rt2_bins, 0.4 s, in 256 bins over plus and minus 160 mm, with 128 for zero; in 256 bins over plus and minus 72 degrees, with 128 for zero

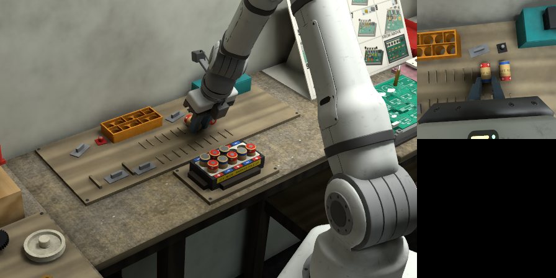R 546 -314 17, 36 -14 -92, -36 -93 0, 21. Camera -92 792 848, 40 -72 -56, -86 -51 5

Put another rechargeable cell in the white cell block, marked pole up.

0 126 130 140 130 129 128 229
